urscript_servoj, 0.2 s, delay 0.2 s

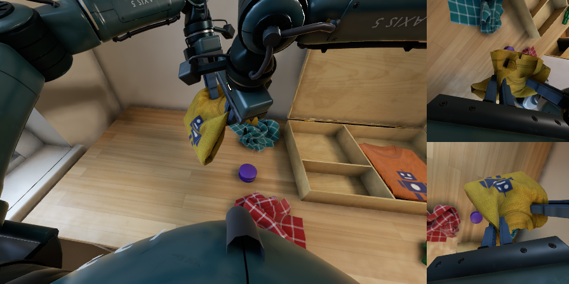R joints 117 20 -92 113 -86 80 -25, 398 13 960, 37 14 -92, 79 47 39, 9. L joints 107 22 -93 68 -53 98 -8, 487 65 961, -29 -26 -92, -79 -47 39, 7. Torso joints 245. Base. Head 8 46. Camera 109 11 1174, 69 10 -72, 14 -99 0
servoj([2.0489, 0.3494, -1.5998, 1.9773, -1.4924, 1.3987, -0.4416]) # right
rq_move(235) # right
servoj([1.8646, 0.3753, -1.6308, 1.1924, -0.9258, 1.7130, -0.1356]) # left
rq_move(238) # left
set_torso([0.245])
set_base([0.000, 0.000, 0.0000])
set_head([0.1399, 0.8017])

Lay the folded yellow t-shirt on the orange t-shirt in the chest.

servoj([1.9989, 0.5516, -1.5545, 2.0240, -1.4549, 1.3736, -0.8244]) # right
rq_move(245) # right
servoj([1.8937, 0.3796, -1.6344, 1.2625, -0.9122, 1.5921, 0.1445]) # left
rq_move(243) # left
set_base([0.000, 0.000, -0.0001])
set_head([0.1418, 0.8019])
